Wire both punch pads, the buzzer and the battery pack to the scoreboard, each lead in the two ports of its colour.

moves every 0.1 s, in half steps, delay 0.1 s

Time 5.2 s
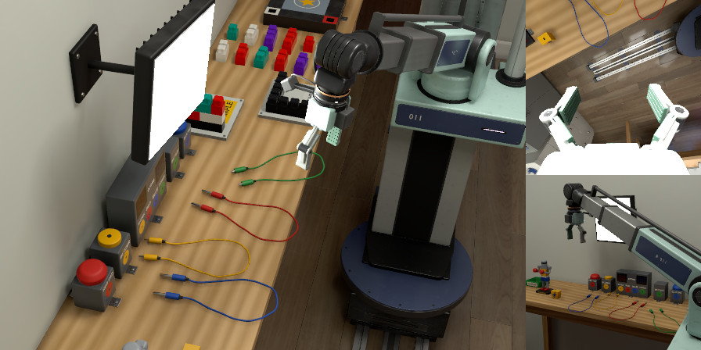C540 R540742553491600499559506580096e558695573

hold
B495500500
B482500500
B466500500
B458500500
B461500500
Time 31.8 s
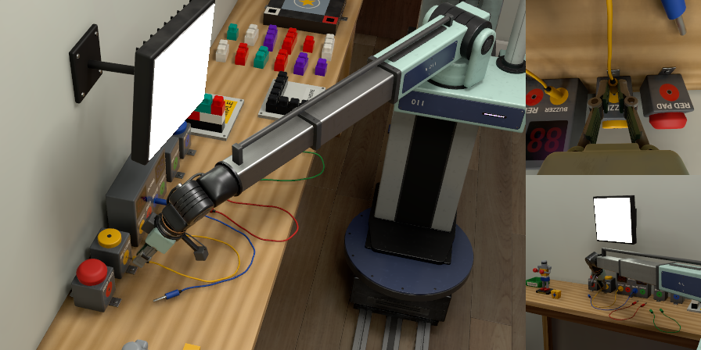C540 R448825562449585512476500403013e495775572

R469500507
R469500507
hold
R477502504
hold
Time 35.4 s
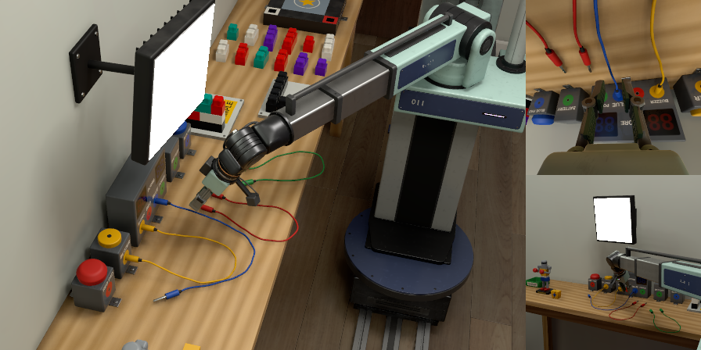C540 R480819606454586520460500408026e525769611

R523532540
R512520521
hold
hold
hold
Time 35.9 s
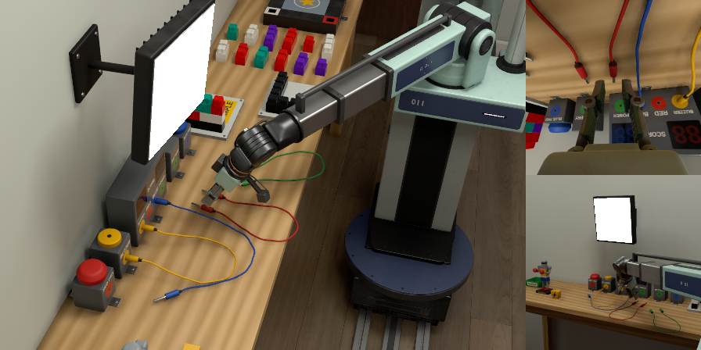C540 R485825614454586521459500409026e530774619

hold
R497512499
R494526501
R494540501
R494546501
R498540501
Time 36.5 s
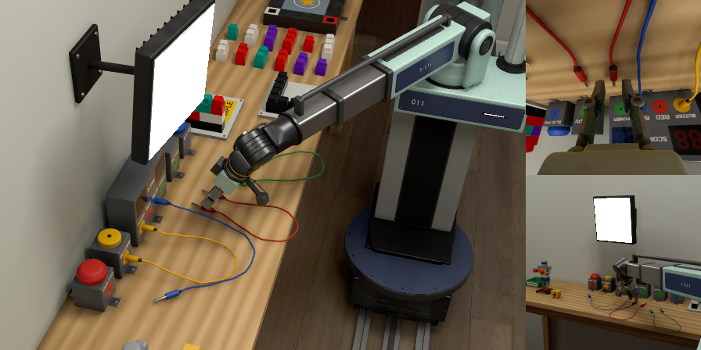C540 R485828615454587521459500409026e530776619

R498528501
R500516500
hold
hold
R500500500499500498474
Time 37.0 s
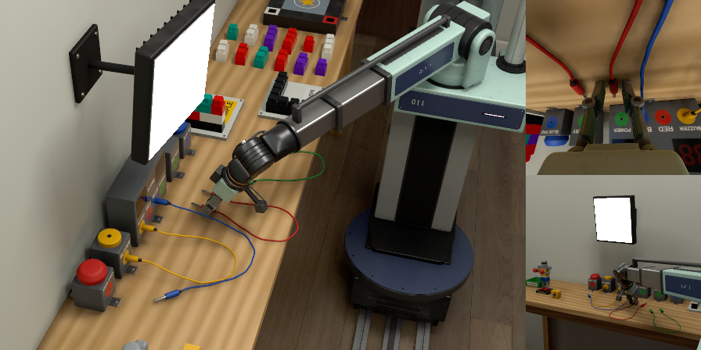C540 R484834615454586521459500409026e529781619

hold
hold
R500500500500500500500
hold
hold
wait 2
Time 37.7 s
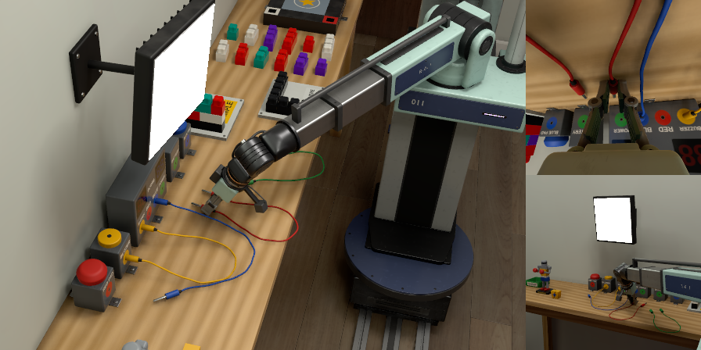C540 R484834615455587521459500409013e529781619

R500484500
R498464497
R485432479500494500500
R467414457500490500500
R441426428500480500500
R423458409500474500500
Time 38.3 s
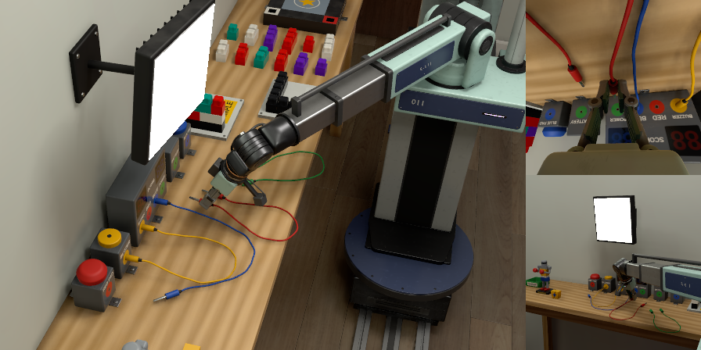C540 R483825612454587519461500408013e528774617

R416496413500474500500
R420522431500478500500
R439530459
R458530483
R478520494
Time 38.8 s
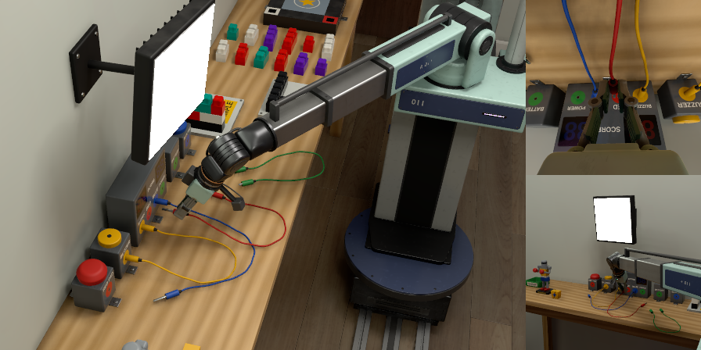C540 R468823597452587513475501403013e514772606

hold
hold
hold
R490500503
R481500504
R474500506
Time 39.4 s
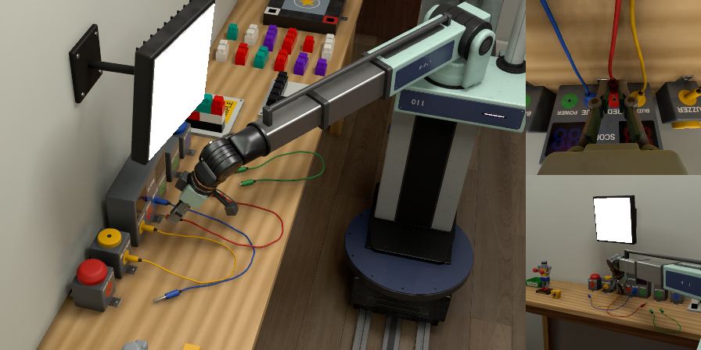C540 R465825597452587512476500403013e511774606

R471500506
R472500507
R471500506
R471500506
R469500507
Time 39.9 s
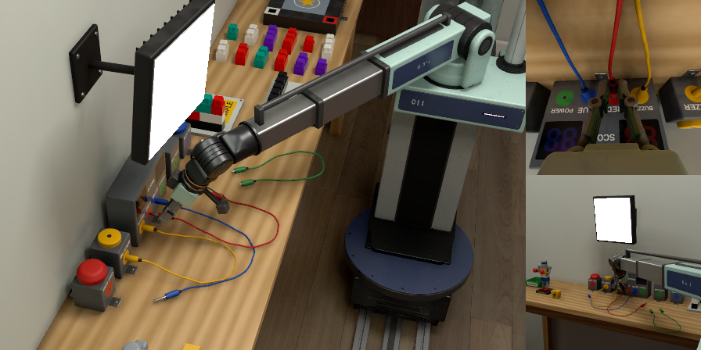C540 R459825598452587512476500403013e506774607

R467500508
R464500510
R466500509
R461502509
hold
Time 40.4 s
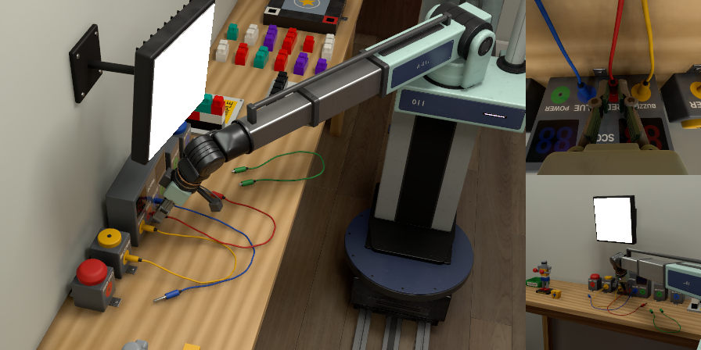C540 R456825599454588512476500403013e502774607

R477502504500500504500
hold
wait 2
R492500502
R502500499
R504500500
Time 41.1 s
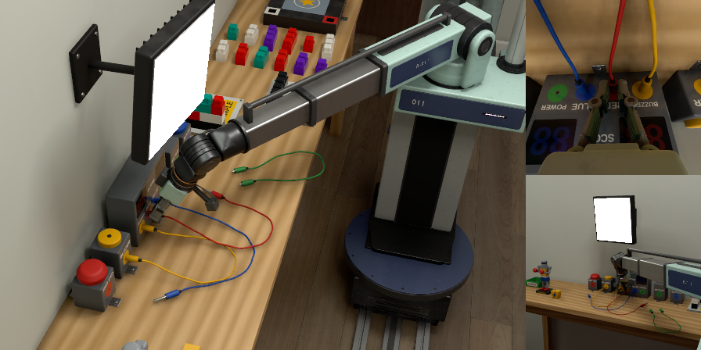C540 R454825599453588512476500403013e500774608

R504500500
hold
hold
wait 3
R504500500500500500513
hold
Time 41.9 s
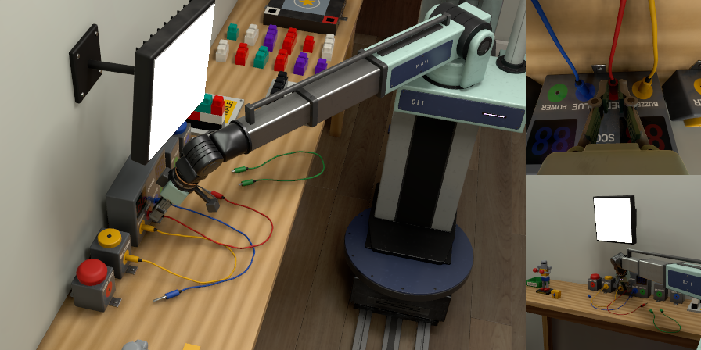C540 R454825599452587512476500403013e502774608

hold
hold
hold
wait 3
R511486498
R524472497
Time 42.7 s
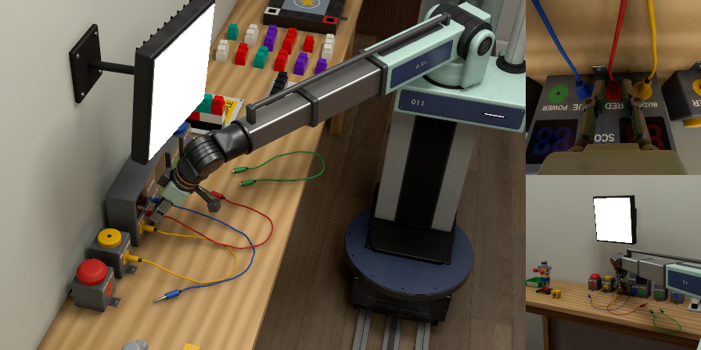C540 R455825599452587512476500403026e502774607

R554454510500506500500
R582448528500512500500
R603460560501522502500
R614478586501530502500
R615500604501536502500
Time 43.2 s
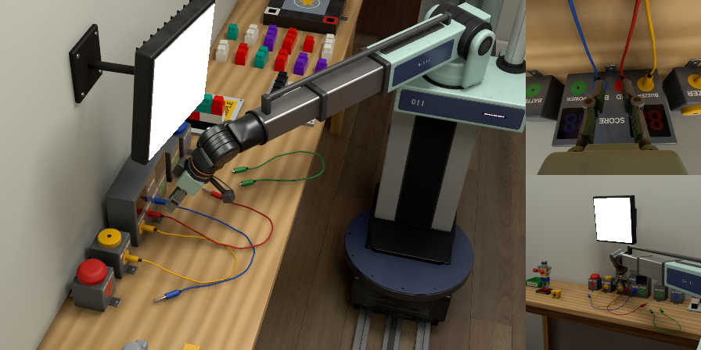C540 R465818603452587514471500404026e512768610

R611514609501538502500
R597528598501530502500
R579540583503520501500
R555540558
R536534537
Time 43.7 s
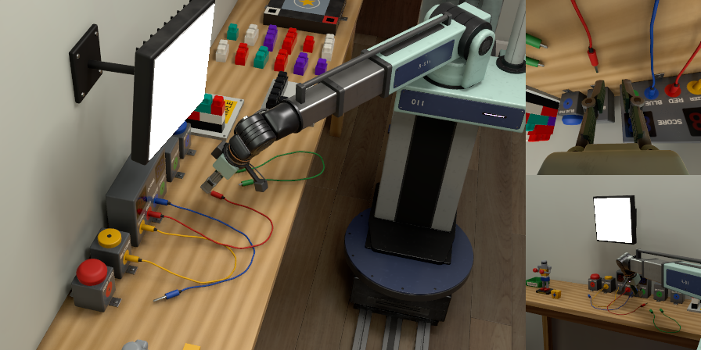C540 R486820622455586525451499413026e531770624

R518522519
hold
hold
hold
hold
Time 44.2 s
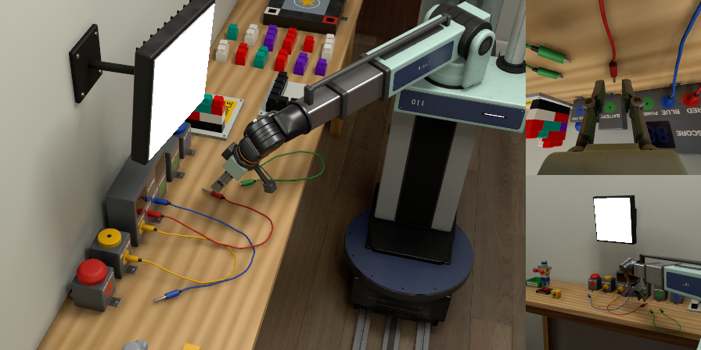C540 R491825627456586526450500414026e536774628

R498512501499498498500
R495526503
R493540504500496500500
R494544501
R496538500
R500528500
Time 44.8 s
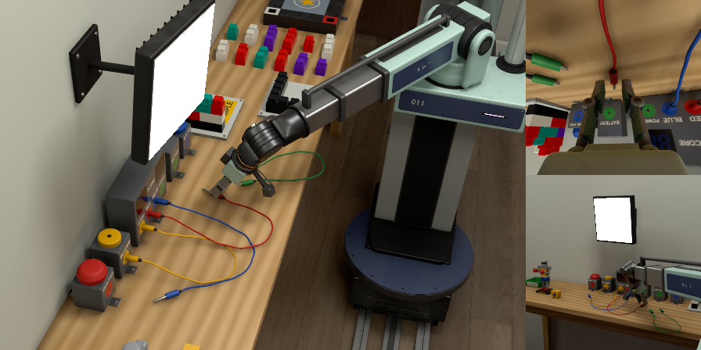C540 R490830628456586525451500413026e535778628

R500516500
hold
hold
R500500500500500500474
hold
hold
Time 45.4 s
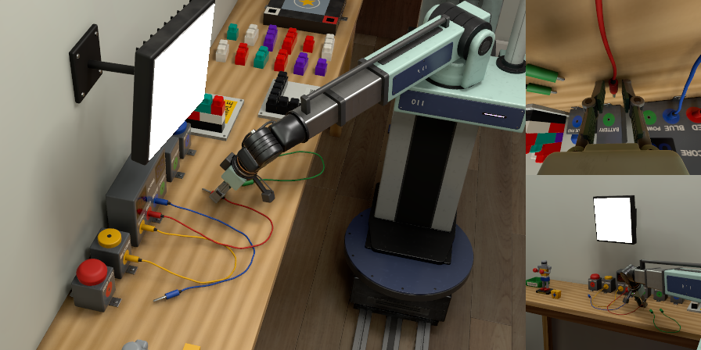C540 R490834628455586525451500413026e535781628

hold
hold
hold
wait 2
R500486500
R499466498
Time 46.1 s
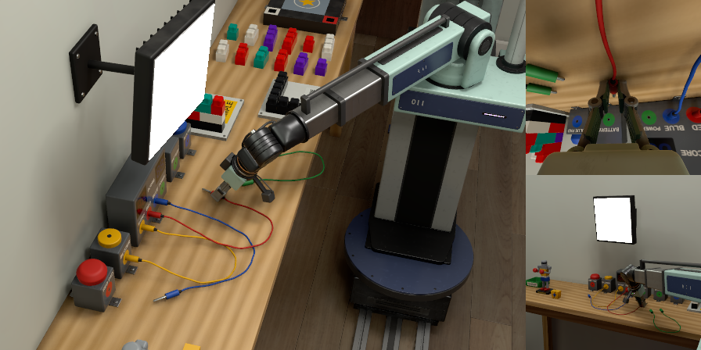C540 R490833628455586525451500413013e535781628

R498428492
R493402481
R481400448500496500500
R467418413500492500500
R455448380500490500500
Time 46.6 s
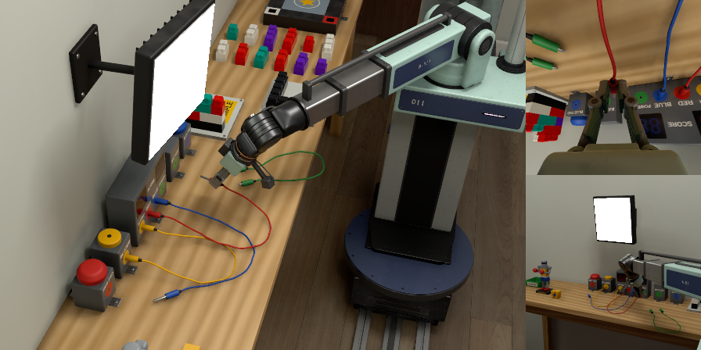C540 R488819623455586525452500412013e534770626

R447474364500488500500
R445492356500488500500
R444498354498488501500
R446500353498488501500
R446500353498488501500
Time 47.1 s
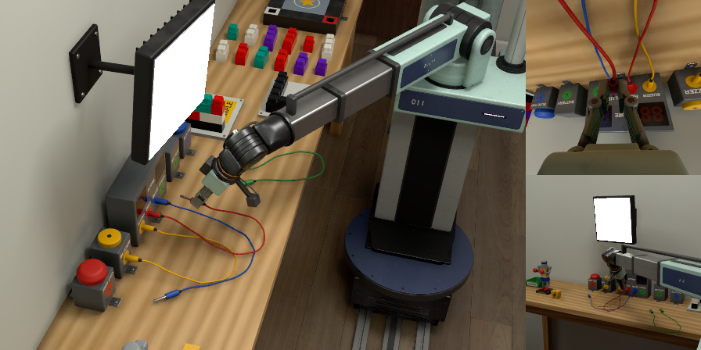C540 R478814596453586521459500409013e524765604

R446500353500488500500
R445500351500488500500
R444500354500486500500
R446500353498486501500
R444500354498488501500
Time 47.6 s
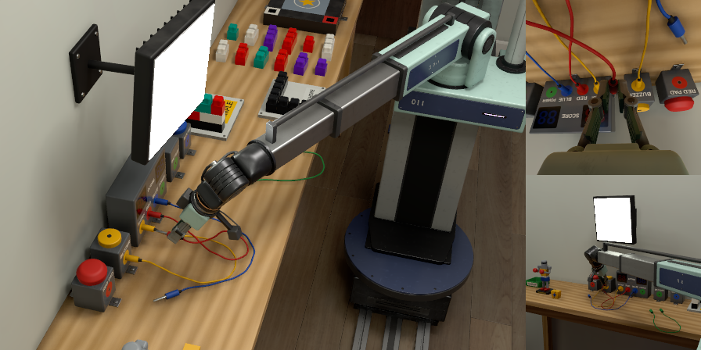C540 R467814567452586517467501406013e513765578

R445502356498488501500
R444512366500488500500
R445526384500488500500
R448544417
R454556446
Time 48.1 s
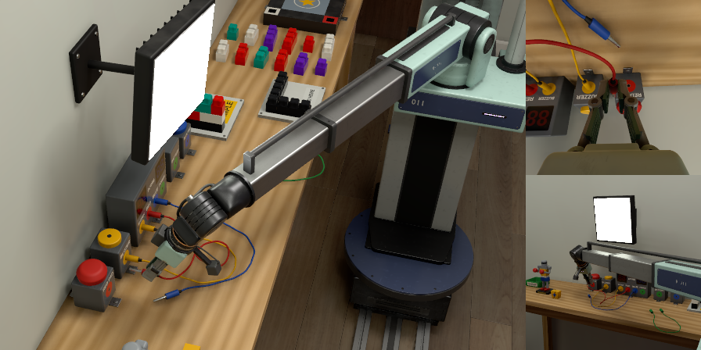C540 R456816541450586513474500403013e502766553

R466554474
R476544491
R487526498
R494512501
hold
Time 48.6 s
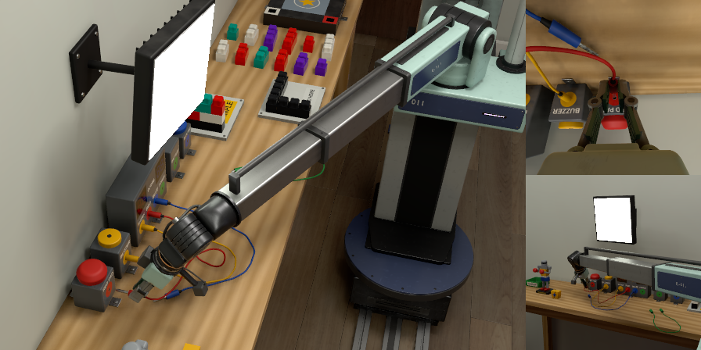C540 R450825536450586512476500403013e495774547

hold
hold
R491500501
R483500503
R475500505
R471500506
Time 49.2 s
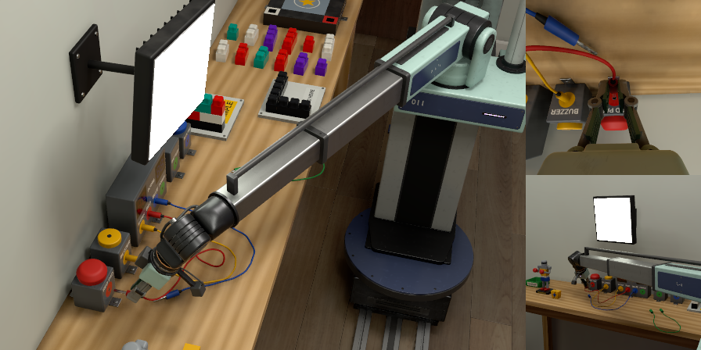C540 R449825536450586513476500403013e494775547

R469500507
R469500507
R472500507
R472500507
R467500508
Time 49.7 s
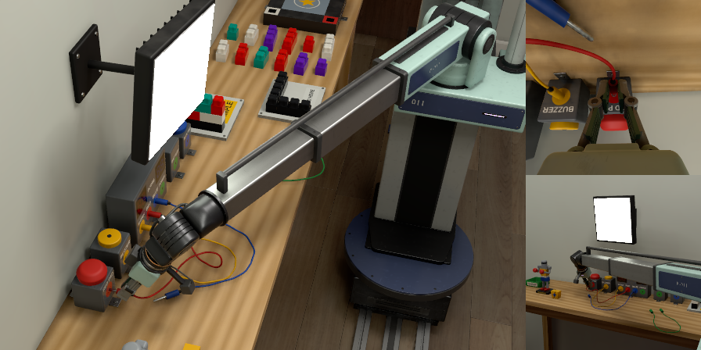C540 R444825537451586512476500403013e489775548

R463502508
R465502507
R461502509
R463502508
hold
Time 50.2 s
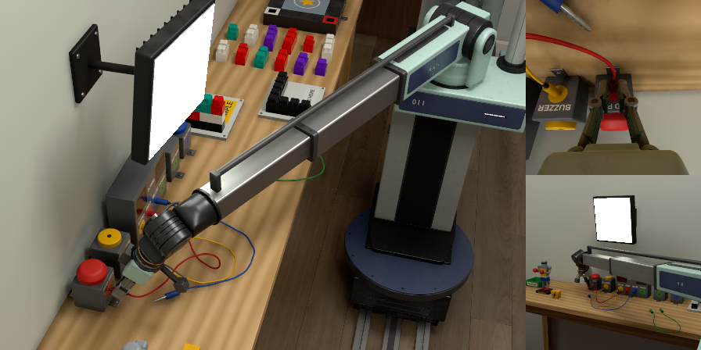C540 R440825538452587513475500403013e485775549

hold
hold
R494500501
R503500498
R506500499
R504500500
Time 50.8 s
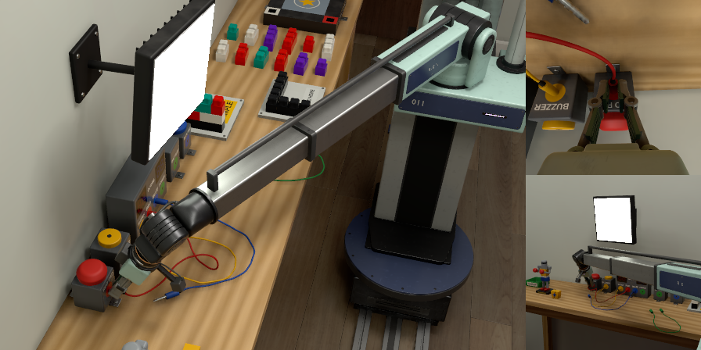C540 R439825538451586512476500403013e484775549

hold
hold
hold
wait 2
R504500500500500500513
hold
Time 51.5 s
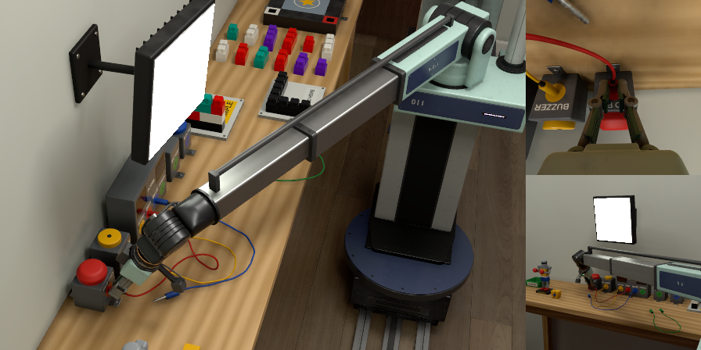C540 R439825538450586512476500403013e485775549

R503500498
hold
hold
hold
R511486498
R527470498
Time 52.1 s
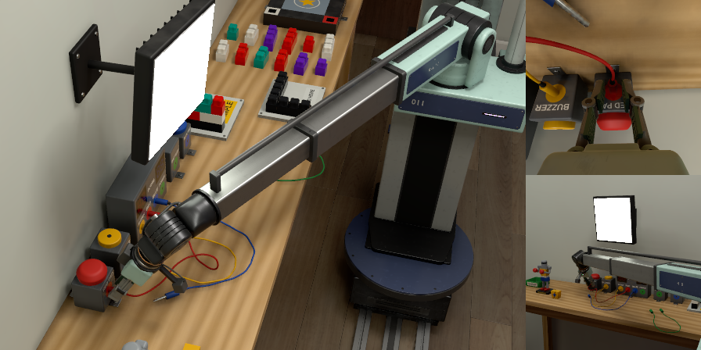C540 R440825538450586512476500403026e485775549

R554452517500496500500
R577444543500490500500
R588458583499484498500
R591476614501478497500
R587494635501476497500
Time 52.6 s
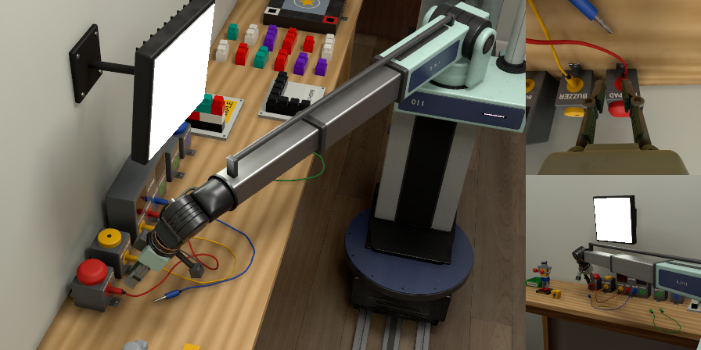C540 R450817543450586510480500402026e495768555

R584500643501474497500
R584500646501474497500
R586502645499474498500
R586502645500474500500
R585502647500474500500
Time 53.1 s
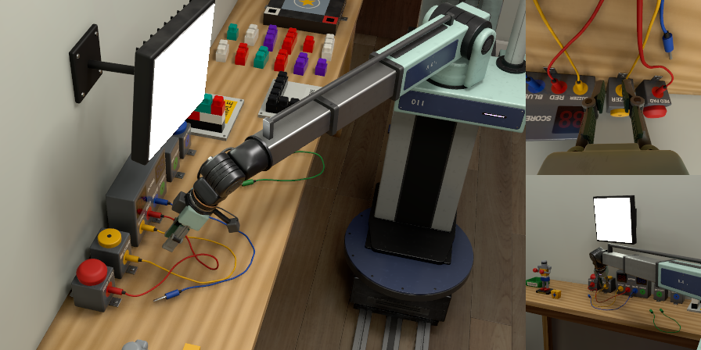C540 R467817571450587502497500400026e513767587

R586502645501474497500
R585502647501474497500
R586502645501474497500
R587502646501474497500
R586502645501474497500
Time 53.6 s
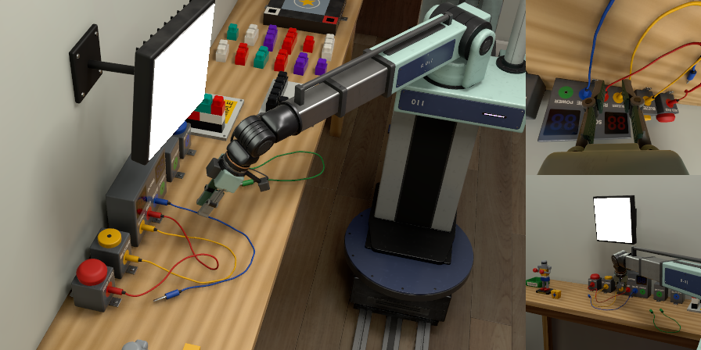C540 R484817600451587492515500401026e531767620

R584504646502474499500
R586506645502474499500
R583512641502474499500
R574524626501480497500
R561536603
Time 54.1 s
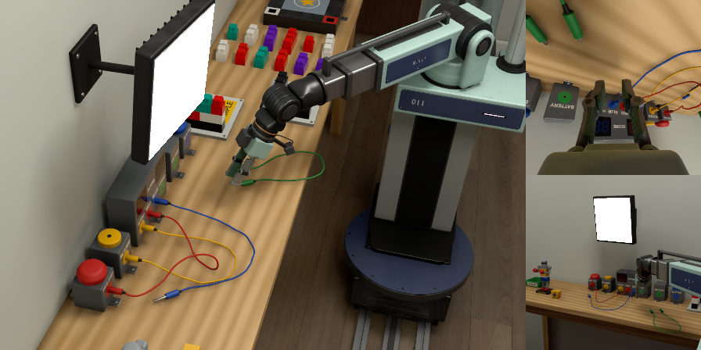C540 R501818628454588484533500406026e548767651

R543540572500494500500
R527536546
R513522525
R506512510
hold
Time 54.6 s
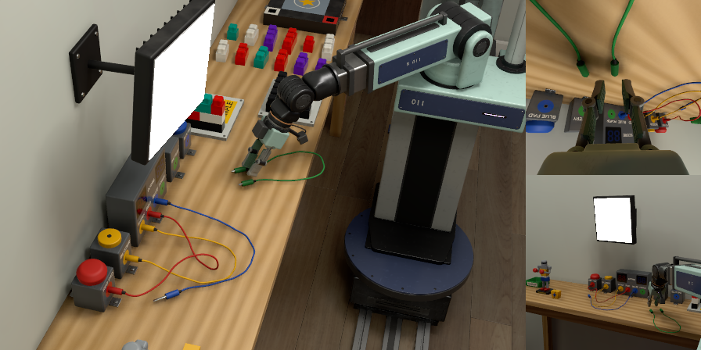C540 R509825643455588481538500408026e557772666

hold
hold
R497512495
R497524490
R496538489
R498544492
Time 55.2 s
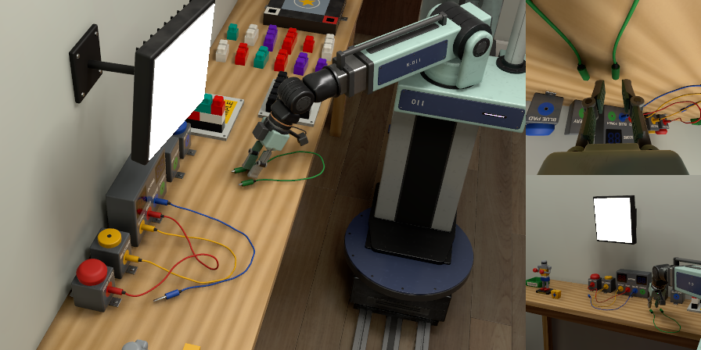C540 R509826643455588482538500408026e556773666

R498540497
R499528498
R500516500
hold
R500502500
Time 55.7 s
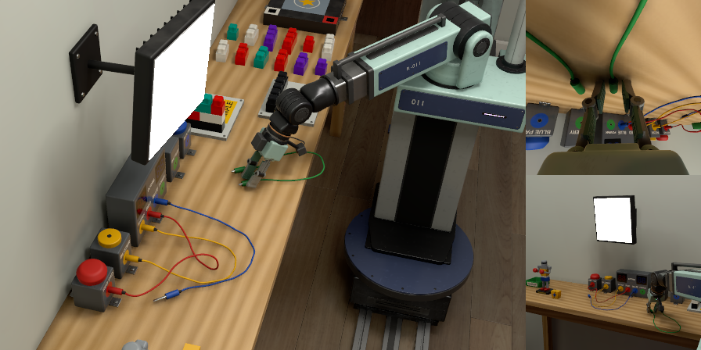C540 R509833642455588482538500408026e556779665

R500500500500500500474
hold
hold
hold
hold
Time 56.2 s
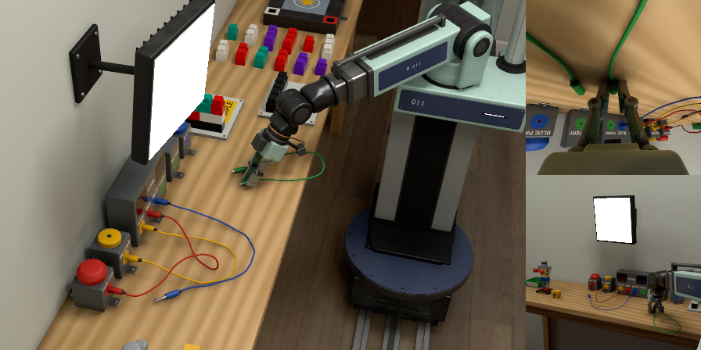C540 R509834642455588482538500408013e556779665

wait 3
R500484500
R497464499500502500500
R483430491500506500500
R464410479500514500500
R429418458500530500500
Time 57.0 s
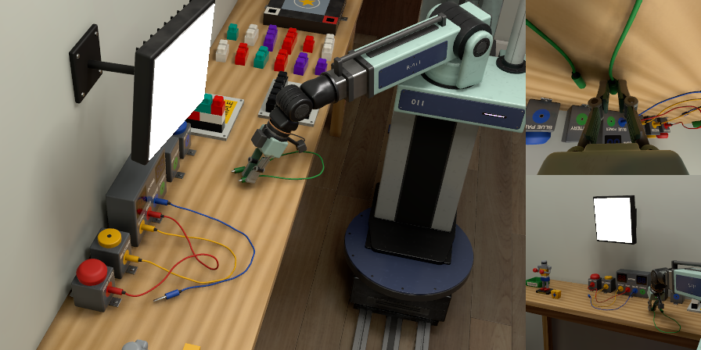C540 R509829642455588482537500407013e556776664

R400442441500548500500
R376470427500562500500
R365488422500566500500
R366500426501568502500
R372510434501564502500
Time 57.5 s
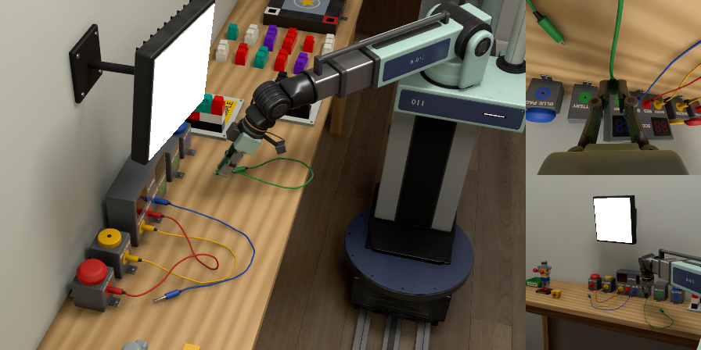C540 R490818631453588496508500400013e538767647

R389526450499548503500
R408536466498532501500
R436540482
R459534494500506500500
R479524501
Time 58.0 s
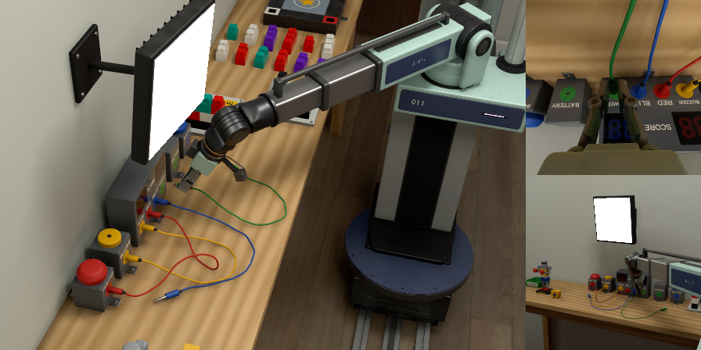C540 R468822621453588511476500403013e516771629

hold
hold
hold
hold
R491498501
R482498501
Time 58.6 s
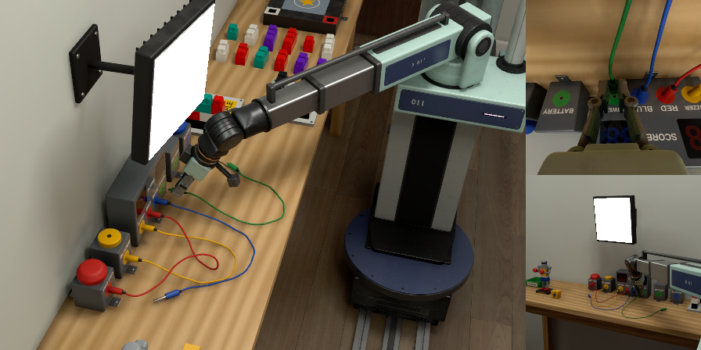C540 R466825621453588512476500403013e513774628

R474498504
R473500505
R472500507
R472500507
R472500507
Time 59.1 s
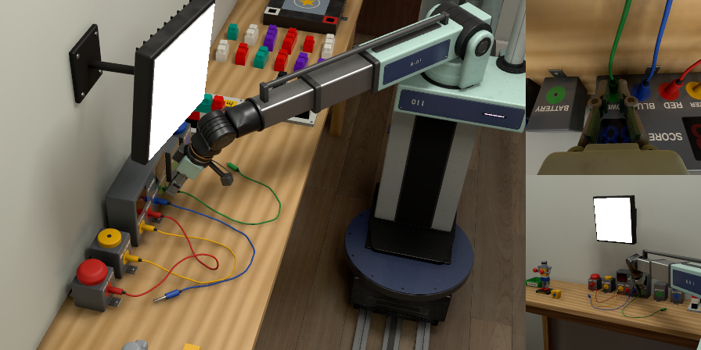C540 R461825622454588512476500403013e509773629

R471500506
R473500505
hold
hold
R493500500
R503500498
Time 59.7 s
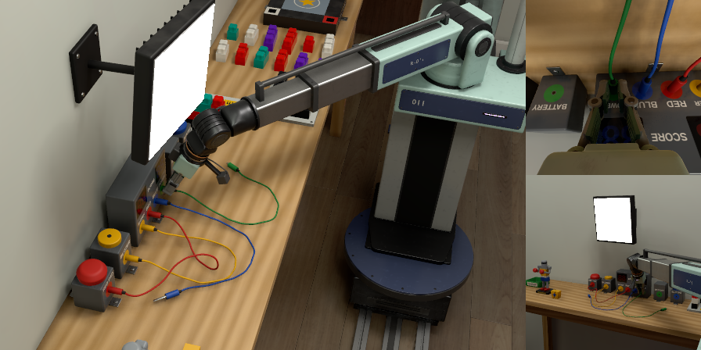C540 R460825623455589512476500403013e506773629

R505500497
hold
hold
hold
hold
hold
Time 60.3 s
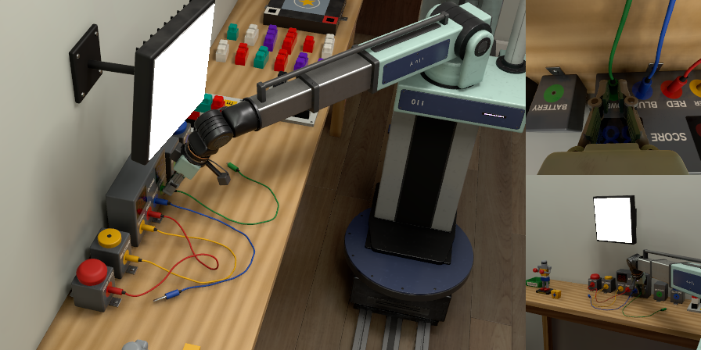C540 R460825623453588512476500403013e508774629

hold
R500500500
hold
hold
hold
R500500500
hold
hold
hold
R500500500500500500513
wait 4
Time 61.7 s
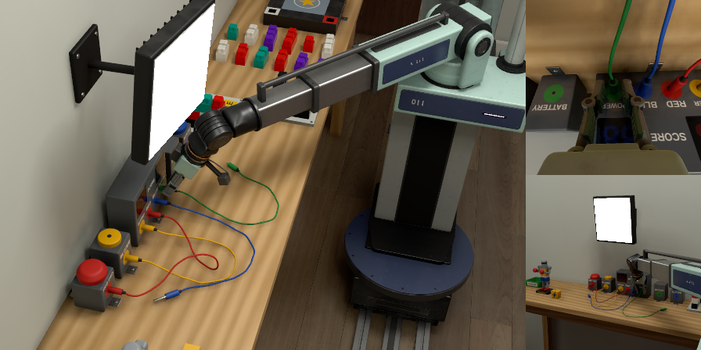C540 R460825623453588512476500403026e508774629

hold
R511488496
R525474495
R551454500500506500500
R572444516500514500500
R592456546500528500500
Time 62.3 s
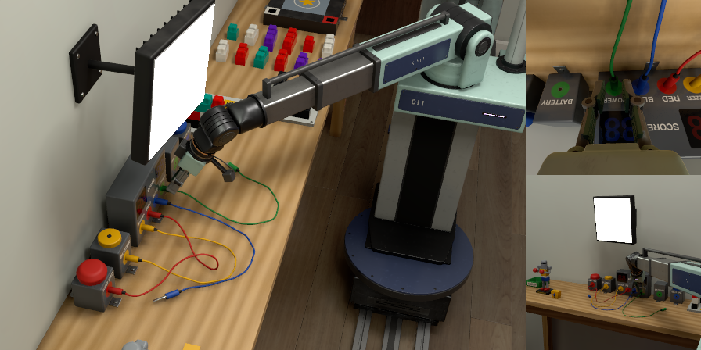C540 R464821622453588512475500403026e511771629

R600476575500542500500
R603494599499552498500
R604504608499558498500
R601512608499558498500
R595522602500556500500
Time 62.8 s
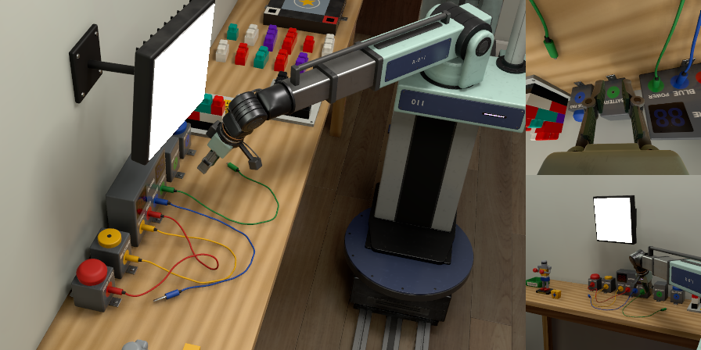C540 R484817638459588525447500415026e527766636

R581532587502540499500
R567538570502524499500
R546536547
R529530529
R514518515
